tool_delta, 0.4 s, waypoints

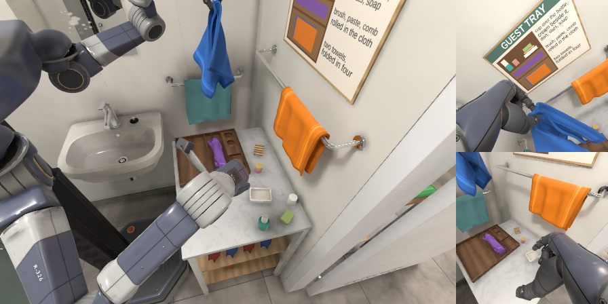R -23 474 338, -32 86 41, 79 0 61, 55, tips 15 -1 125, 15 94 126, 6 44 74, -10 40 66, -21 39 59. L -38 160 692, 25 97 7, -94 25 -23, 0, tips 15 -37 124, 16 -56 125, 7 -45 63, -10 -43 56, -22 -42 51. Base. Camera 850, -1 74 67, 100 1 0

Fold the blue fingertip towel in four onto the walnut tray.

R537524494486518518499t500500500i500500500m500500499r500500500l499500500 L514520527493500501500t501490497i502510496m500500501r500500500l500500500 B500500500
